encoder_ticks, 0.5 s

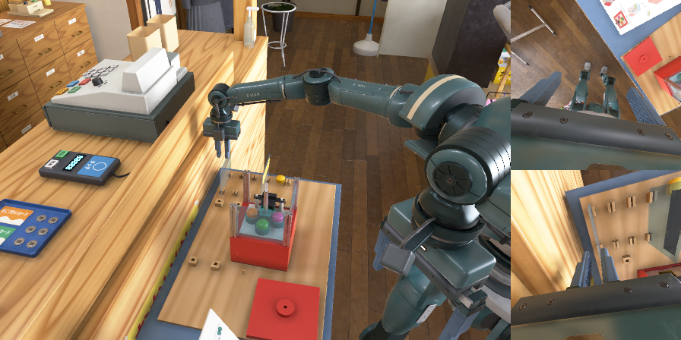R joints 64 74 -79 37 -82 76 -91, 367 -712 143, 1 2 -100, -80 60 0, 17. L joints 112 30 -82 99 -68 105 -106, 406 94 448, 0 0 -100, 0 -100 0, 110. Torso joints 490. Base. Camera 717 275 876, -34 -72 -61, -91 42 1
2778,2885,1147,2472,1115,2913,1013,17,3321,2386,1115,3177,1280,3241,841,110,490,0,0,2048

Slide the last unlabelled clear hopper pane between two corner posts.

2736,2866,1148,2436,1144,2881,993,17,3321,2386,1115,3176,1279,3241,841,110,490,0,0,2048
